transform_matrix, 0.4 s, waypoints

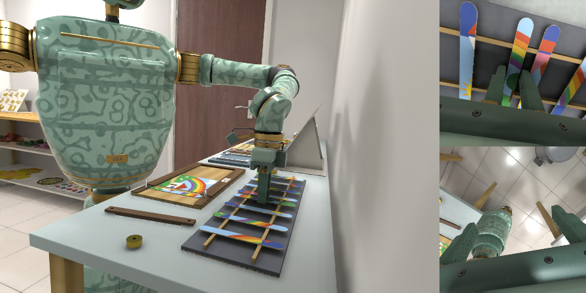R 529 -355 324, 0 0 -100, 0 -100 0, 110. L 481 282 28, 0 0 -100, -63 78 0, 22. Base. Camera 946 -106 240, -86 48 -16, 48 87 5
right matrix: 1.000 0.000 -0.001 0.529 0.000 -1.000 0.000 -0.355 -0.001 0.000 -1.000 0.324; gripper: 0.110
left matrix: -0.777 -0.630 0.000 0.481 -0.630 0.777 0.002 0.282 -0.002 0.002 -1.000 0.028; gripper: 0.022
base: 0.000 0.000 0.000

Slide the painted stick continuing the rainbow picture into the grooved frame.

right matrix: 1.000 0.000 0.000 0.529 0.000 -1.000 0.000 -0.355 0.000 0.000 -1.000 0.324
left matrix: -0.814 -0.581 -0.002 0.481 -0.581 0.814 0.003 0.281 0.000 0.003 -1.000 0.036; gripper: 0.012
